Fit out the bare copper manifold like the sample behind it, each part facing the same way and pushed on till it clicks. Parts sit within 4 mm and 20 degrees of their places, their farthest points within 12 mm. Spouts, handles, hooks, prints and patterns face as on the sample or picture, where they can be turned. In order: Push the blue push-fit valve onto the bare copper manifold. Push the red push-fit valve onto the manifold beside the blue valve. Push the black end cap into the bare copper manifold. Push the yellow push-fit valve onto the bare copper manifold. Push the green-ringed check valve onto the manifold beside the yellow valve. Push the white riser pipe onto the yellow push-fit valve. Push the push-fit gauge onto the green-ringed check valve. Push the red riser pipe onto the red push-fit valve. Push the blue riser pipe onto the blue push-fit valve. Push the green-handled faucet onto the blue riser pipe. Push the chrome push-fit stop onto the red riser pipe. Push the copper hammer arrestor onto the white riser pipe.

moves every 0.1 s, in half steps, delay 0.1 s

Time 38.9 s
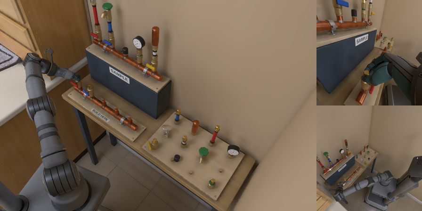C552 R410744481532579553586499449010t512527604i517550605m503549604e403699397

R502508500
R502506500
hold
hold
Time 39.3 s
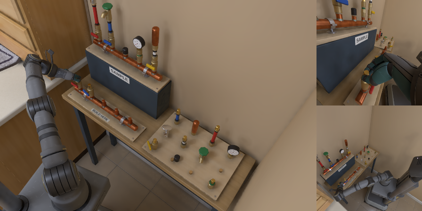C552 R410745481532579553586499449010t512527604i517550605m503549604e403700397

R502506500498500500500t503519493i500487495m500493497
R502510500t505532484i499478489m501489494
R502516500t507540475i498472484m501485492
R502520500
R502524502
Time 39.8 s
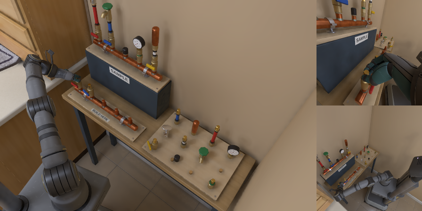C552 R410745480532579553586499449008t513528604i519548605m504549604e403700397

R500526502
R501530504t506540474i497472484m500486494
R500532502
R498534502
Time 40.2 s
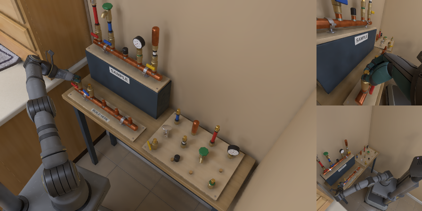C552 R410745480533578553586499449008t513528604i518547605m503549603e403700397

R501502504500500500500
R498500502498500502500
hold
hold
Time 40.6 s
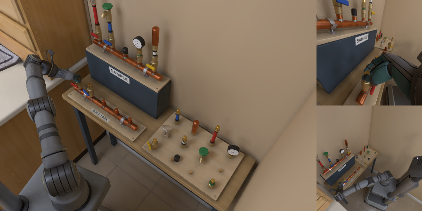C552 R410745481533578553586498450007t512528604i518546605m500549603e403700397

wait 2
R497500496498500502500
R497496496
R497494496
hold
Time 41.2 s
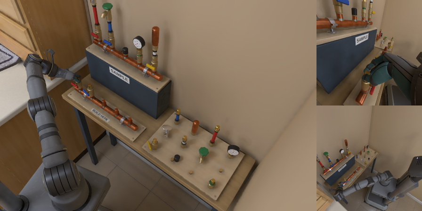C552 R410745481532579552586498449007t512528604i518546605m500549603e404700397

hold
R497498496t506533483i498480489m504489495
Rt502512496i499493497m502496499
Rt500499500i500501500m499500500
Rt499499500m499501500
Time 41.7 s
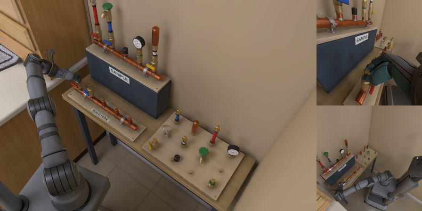C552 R410745481532579552586499449008t512528604i518548605m502549604e404700397

Rt499499500i500500499m499502500
Rt500499499i500501499m499503500
Rt500495499i500505499m499507500
Rt500496500i499506500m501507501
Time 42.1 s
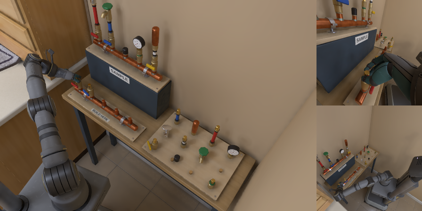C552 R410745481532579552586499449013t512526604i519551605m500551604e404700397

R501496496i499506500
R494480481t501493501i499509500m502508501
R488458464t501493501m502506501
R506442440i500505500
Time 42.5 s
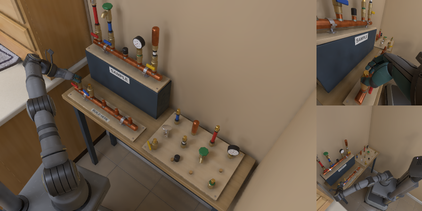C552 R409744480532579552586499450025t512521604i518558605m501559605e403698396

R535438421500502500500m501502500
R572450412500506500500
R595466413500508500500
R608484419500508500500
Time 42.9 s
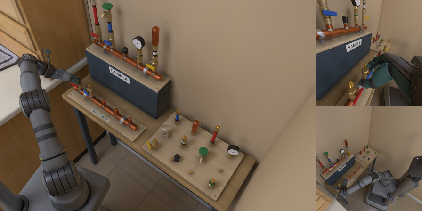C552 R413734468532579553586499449035t513515605i518563605m503563605e408679387

R615494421500508500500
R615500423500508500500
R615504423500508500500
R615510423500508500500
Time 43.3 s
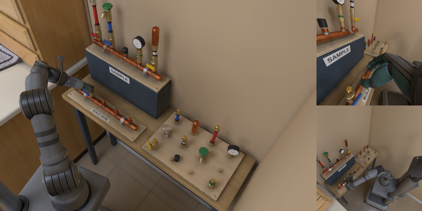C552 R432732454534578552584500445036t513515605i518563605m503564605e417665375

R615512423500508498500
R613516422500510498500
R613518422500510500500
R611520422500510500500
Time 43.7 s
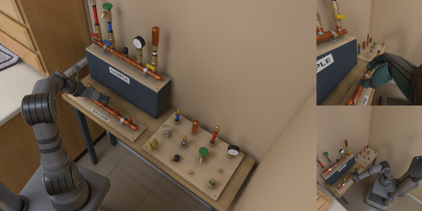C552 R452734440537578551581499442036t513515605i518563605m503564605e424659365

R611522422500508500500
R608524421500508500500
R606526421500508500500
R606528419500508500500
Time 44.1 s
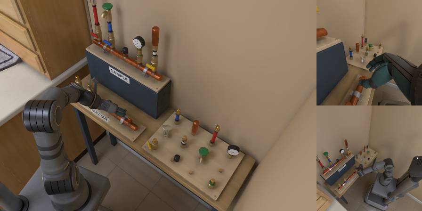C552 R473739425540578549578500437036t513515605i518563605m503564605e430655355

R604530420500508500500
R604532418500508500500
R602534418500508500500
R602536418500508500500
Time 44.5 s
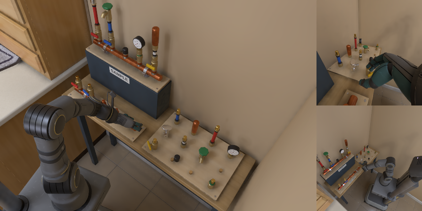C552 R489743412541578548575500434036t513515605i518563605m503564605e432654352

R599538416500508500500
R599542416500508500500
R597544417500508498500e523512542
R596548419500506498500
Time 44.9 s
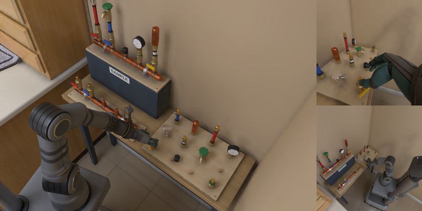C552 R509751396544578546572500430036t513515605i518563605m503564605e437655355

R589550427500506498500
R578550441
R561546461500504500500
R537532480
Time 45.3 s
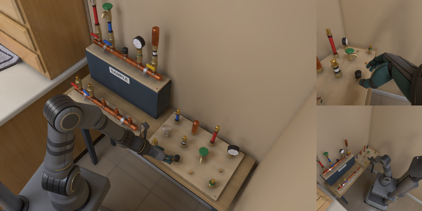C552 R524760383546577544569500428036t513515605i518563605m503564605e444660366

hold
hold
hold
hold
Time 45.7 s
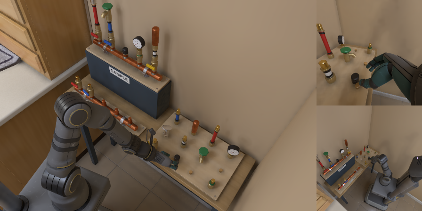C552 R527763382546577544569500428036t513515605i518563605m503564605e446662368

R508510509
R516522517
R524534528
R529540531t500504499i500498500m500498500
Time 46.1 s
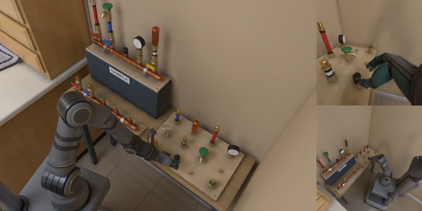C552 R529766384546577544569500428036t513515605i518563605m503564605e448665372

R526536527t500507499i500496500m500495500
R521530522t500506500
R513518514i500496500m500495500
Rt500503500i500497500m500495500
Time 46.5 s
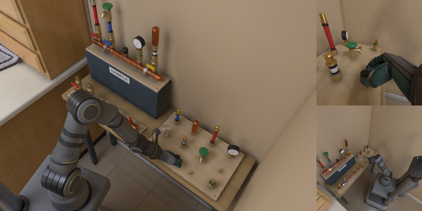C552 R532771388546577544569500428026t513521604i518560605m503559605e451669377

Rt500504500i500497500m500495500
Rt500499500i500496500m500495500
Rt500502500i500501500m501500500
Rt500508498i500498499m501499499
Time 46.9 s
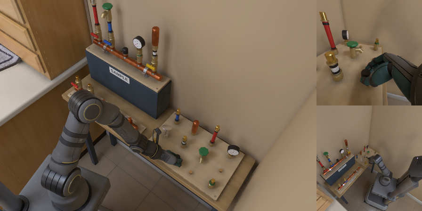C552 R533772388546577544569500428023t513520605i518557605m503555606e452670378

Rt501514497i500495499m500498499
Rt501514496i500493498m500496498
Ri500492498m500494498
Ri499491498
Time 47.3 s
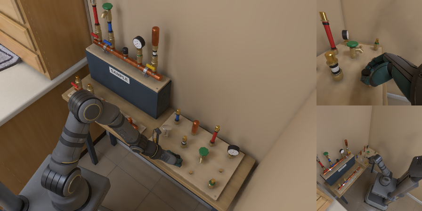C552 R533772388546577544569500428020t513524604i518557605m503556605e452670378

hold
hold
R502500500
hold
hold
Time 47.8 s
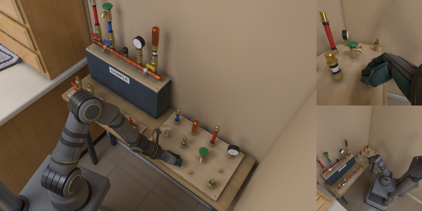C552 R533772388546577544569500428020t513523604i517556605m503556605e452670378

hold
R500480500
R497460505
R481442526500496500500
R461438551500490500500
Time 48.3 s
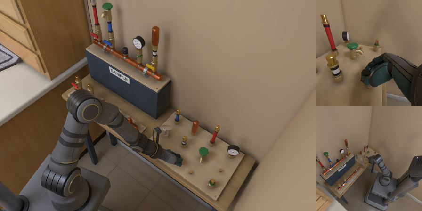C552 R533769388546577544569500428020t513523604i517556605m503555605e450669377

R442444575500484500500
R428454586500482500500
R418464590500478500500
R412468589500476500500
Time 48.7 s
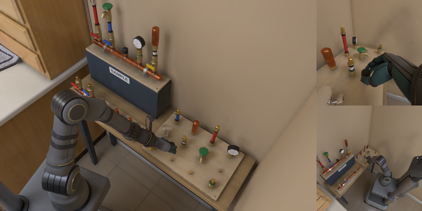C552 R522758402542577548575500434020t513523604i517556605m503555605e439661370

R410474588500474500500
R407476586500474502500
R405478585500474502500
R402478581500474500500
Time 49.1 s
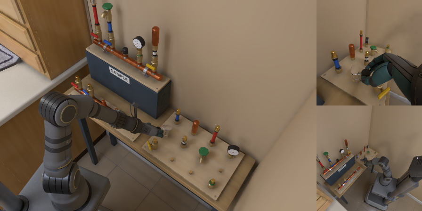C552 R506754417534577553584500446020t513523604i517556605m503555605e434659365

R400478578500474500500
R399480576500472500500
R399480574500472502500
R396482572500474502500
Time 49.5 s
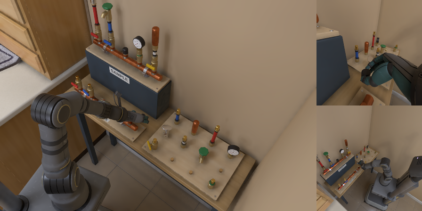C552 R488750431525577558592500461020t513523604i517556605m503555605e431658363

R394482569502474500500
R391486565502474500500
R390488563500476500500
R388490560500478500500
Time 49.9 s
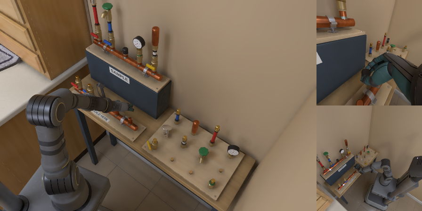C552 R469747443516577562597500475020t513523604i517556605m503555605e427658364

R389496555500480500500
R395502546500482502500
R417514533500488502500
R441522522
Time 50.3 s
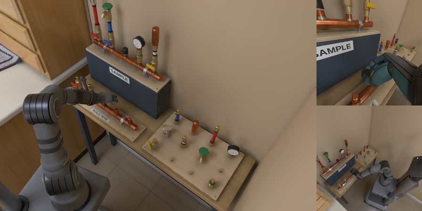C552 R450747453508577563599500487020t513523604i517556605m503555605e423660367

R467518511t500513497i500492498
R487510505
hold
hold
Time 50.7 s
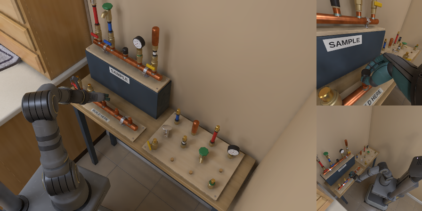C552 R444749455507577563599500488020t513523604i518556605m503555605e422661370

hold
hold
hold
R504498499
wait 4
R502504502496500499500
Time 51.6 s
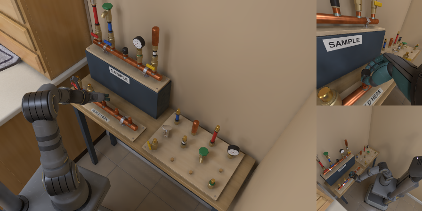C552 R444749455507577563599500488020t513523605i518556605m503556605e422661370

R502510502493500497500
R502512502
R500512500
R500512500
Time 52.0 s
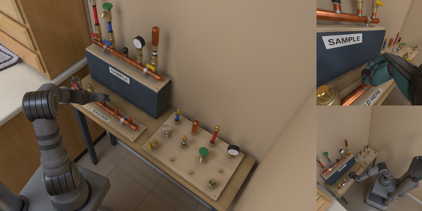C552 R444751455508579561599499488020t513523605i518556605m503556605e421662371

R502514500
R502514500
R502514500
R502514500e489506508
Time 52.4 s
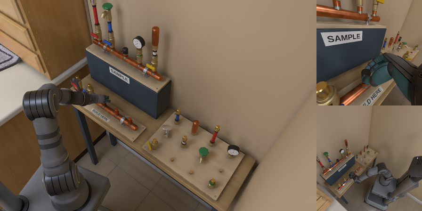C552 R444753455508579561599499488020t513523605i518556605m503556605e421663372

R502514500
R502512500
R502510500
R502510500
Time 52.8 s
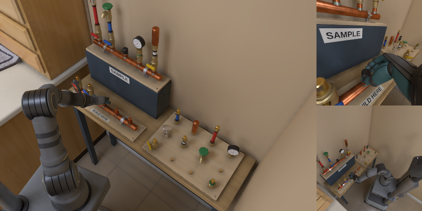C552 R444756455508579561599499488020t513523605i518556605m503556605e419664374

R502508500
hold
R500506502
hold
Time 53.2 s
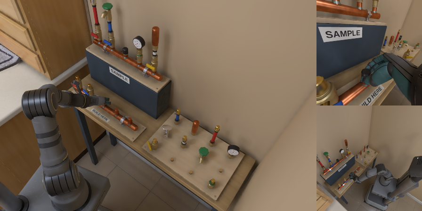C552 R444757455508579561599499488020t513523605i518556605m503555605e419664374

hold
Rt501517494i500489497m500494498
R502510502t503530486i499480492m500489496
R502514502t506541475i498472486m501484493
R502518502
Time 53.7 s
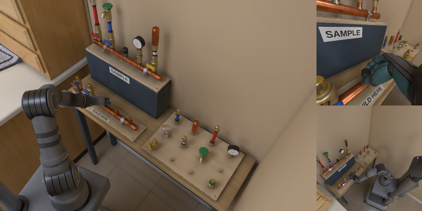C552 R444757455508579561599498488018t513525604i518556605m503555605e419664375

R502522502i498472486
R503524504t504540476m500484494
R503526504t504541475i497473487m500484493
R503528504
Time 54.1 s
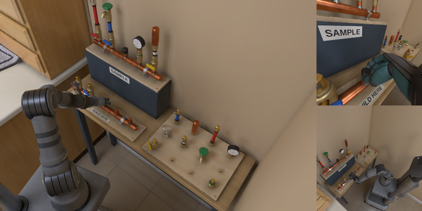C552 R444758455509578562599498488017t515525604i519555605m504555604e419665375

R503530504
R503502504500500500500
R503500504498500500500
R503502504
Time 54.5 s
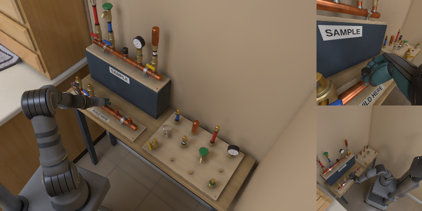C552 R444758455509578562599498489017t515525604i519556605m505555604e419665376

hold
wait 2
R502504502498500502500
R502500502
R502496502
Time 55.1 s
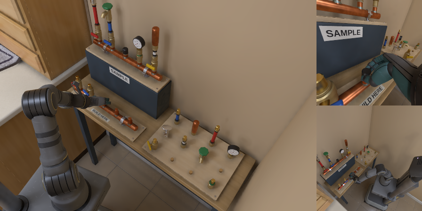C552 R444757455509579561599498489018t514525604i518555605m505555604e419665375

hold
hold
hold
R502496500
R502494500t508541475
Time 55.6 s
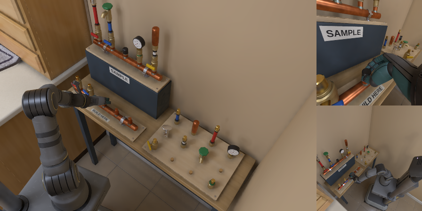C552 R444757455508579561599498489018t513525604i517555605m505555605e419664375

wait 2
R502498500t506533484i499479492m499487495
R502500500t502512497i500492498m500495499
R502502500t500499500i501500500m501500500
Ri501501500m501501500
Rt500499500i500502500m501502500
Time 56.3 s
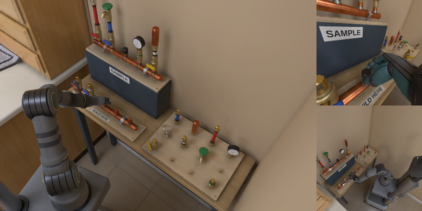C552 R444757455509579561599498489021t512523604i518557605m505556605e419664375

Rt500499500i500502500m500502500
Rt501495500i500505500m500505500
Rt501494500i500505500m499505500
Rt500496500i500503500m499502500
R502490489t500496500i500504500m499503500
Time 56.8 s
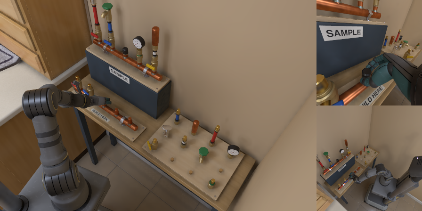C552 R444757455508579561599498489032t513518604i518562605m504562605e419665375

R500472471i500502500m499502500
R508452449500506500500i500501500
R525438432500518500500i500499500
R548440425500528502500t500504500i500496500m500496500
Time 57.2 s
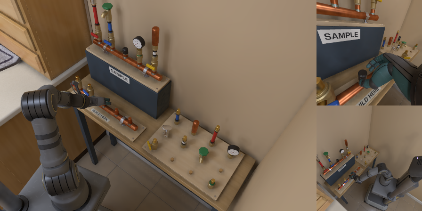C552 R444752450509579561599498487037t513515604i518564605m503564605e422660367

R567454429500538502500
R581472435502542500500t500502500i500499500m500499500
R586484442502544500500t500506499i500497500m500498500
R583494444502544500500t500501500i500500501m500499500
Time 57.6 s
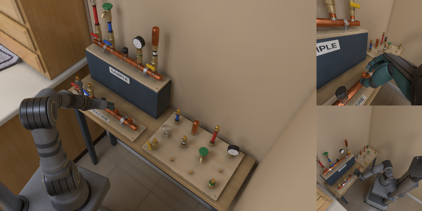C552 R456744437522578558594499466030t513518604i518561605m503561605e426656359

R581498447502544500500t500505499i500497500m500497499
R577502446502544500500t500498500i500499500m500499500
R576502444502544500500
R574504442502544500500m500501500
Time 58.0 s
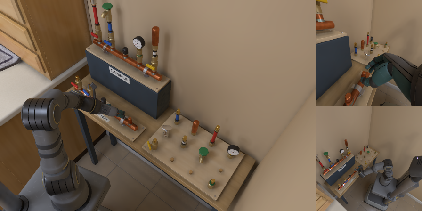C552 R468744428535577553584500445025t513522604i518559605m503559605e427656359

R573506440500544498500
R573508436500544498500
R572510432502544498500
R573514426502544500500
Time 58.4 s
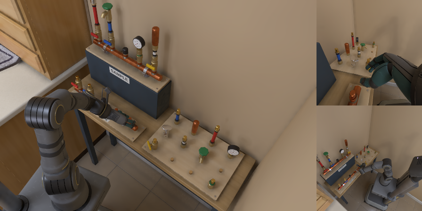C552 R483745416550577541564500423028t513519604i518559605m503560605e430657361

R573518420502542500500
R569524427502536500500
R560528445500526498500
R544526466
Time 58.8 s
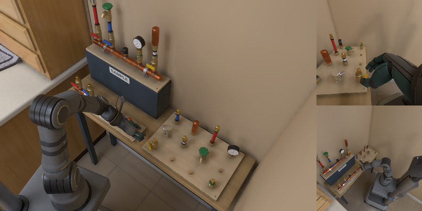C552 R494748404558576530545501411028t513519604i518559605m503560605e432657363

R525516485500506500500
hold
hold
hold
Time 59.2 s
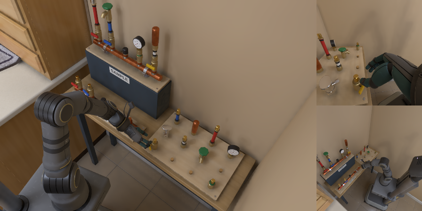C552 R500751399560576526540501408028t513519604i518559605m503560605e433659366

hold
hold
R500500502
R498500502
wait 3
R511510504
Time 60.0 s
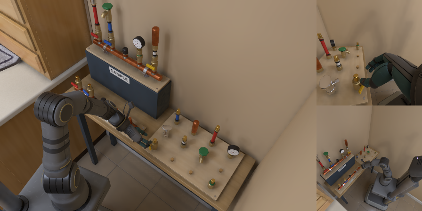C552 R499751399560576526540501408028t513519604i518559605m503560605e433659366

R520522510
R531534514498500498500e502524551
R536540517t500502500i500498500m500498500e503530556
R534536516t500504500i500495500m500496500
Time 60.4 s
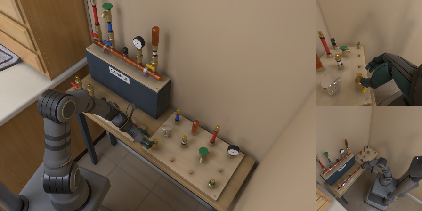C552 R503755401560576526539500408028t513519604i518559605m503560605e434661370

R527530513
R518516507t500504500i500495500m500496500
R509508502i500495500m500496500
Rt500503500i500495500m500496500
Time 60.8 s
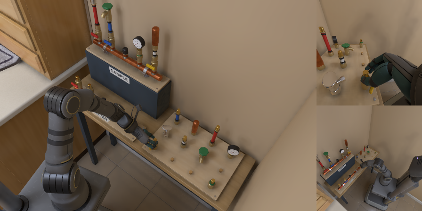C552 R507760403560576525539499408019t513523604i517553605m503555605e435665378

Rt500503500i500495500m500496500
Rt500503500i500495500m500496500
Rt500498500i500500499m500496500
Rt500499500i500498499m500500501
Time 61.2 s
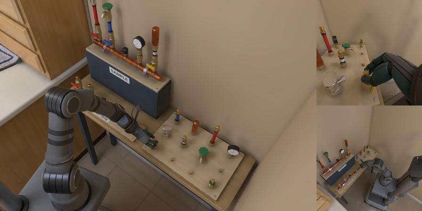C552 R507760403560576525540499408013t513524604i518549606m503550605e435665378

R502496500t500506499i500495499m500500499
R500480500t501512497i500492498m500499499
R500456502t501515496i499490497m500496498
R495426505500488502500t502513496
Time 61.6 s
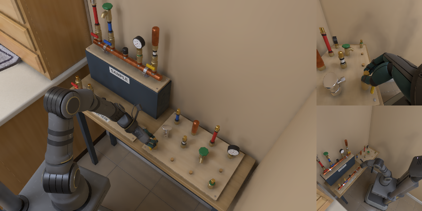C552 R507758403560576525540499408011t512526604i518548606m503551605e435665377

R486406513498476502500t502513496m500495498
R470406524499466504500i500490496
R455416538497460505500
R443434550497456505500
